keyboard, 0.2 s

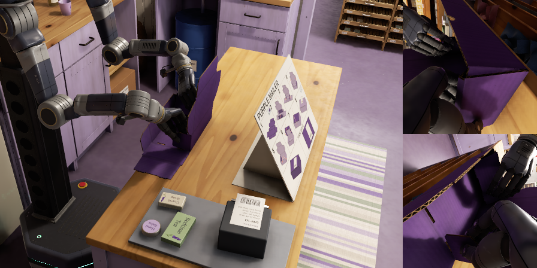R -42 864 1167, 51 86 -9, 19 0 98, 0, tips 16 39 124, 20 52 126, 4 50 125, -12 48 121, -28 49 110. L 28 864 1360, 67 70 -25, 34 1 94, 33, tips 15 -25 124, 20 -77 125, 3 -70 125, -12 -68 122, -27 -70 109. Base. Camera 1810, 2 59 81, 100 -4 0

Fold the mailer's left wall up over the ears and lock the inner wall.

L> d1 w3 x16 thumb 0 -2 0 index 0 1 0 middle 0 1 0
